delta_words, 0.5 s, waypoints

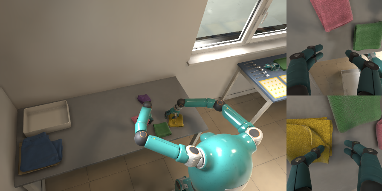R 345 1511 1046, -24 97 4, -97 -24 -2, 50, tips 0 -34 145, 12 33 146, -12 33 147. L 108 1410 905, -1 100 -1, 100 1 8, 58, tips 0 38 145, 12 -37 147, -12 -37 147. Base. Camera 1567, 5 76 65, 100 -7 0

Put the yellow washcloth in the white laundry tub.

R left 27 up 4 tipleft 3 open 1t500500500i500500500m500500500 L up 1 close 1t500500500i500499500m500499500 B500500500
